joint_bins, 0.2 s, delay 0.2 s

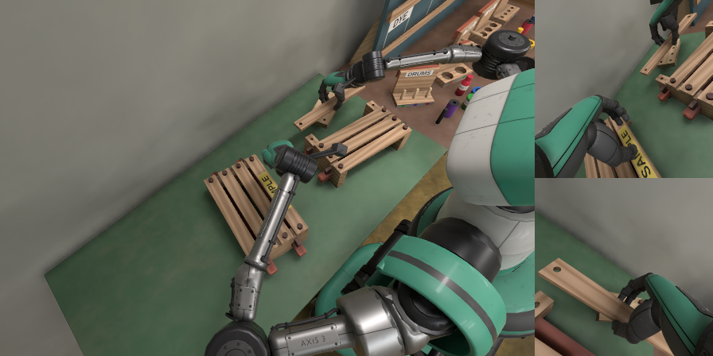R joints 100 58 -89 114 56 -73 66, 555 -193 125, 1 0 -100, 100 -10 1, 33, tips 15 22 124, 23 70 126, 6 70 125, -10 43 56, -22 42 51. L joints 96 66 -75 132 71 -69 44, 452 123 181, 3 -3 -100, -89 44 -4, 42, tips 15 -18 125, 24 -75 125, 6 -75 126, -10 -40 66, -21 -39 60. Torso joints 203. Base. Camera 157 421 828, 41 -32 -85, -69 -72 -6

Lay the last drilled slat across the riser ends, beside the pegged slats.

126 132 127 138 124 122 138 49 128 128 128 128 128 128 128 128 128 128 128 128 128 128 128 128 128 128 128 128 128 128 112 128 128 128 128 128 128 128 128 128 128 128 128 128 128 128 128 128 128 128
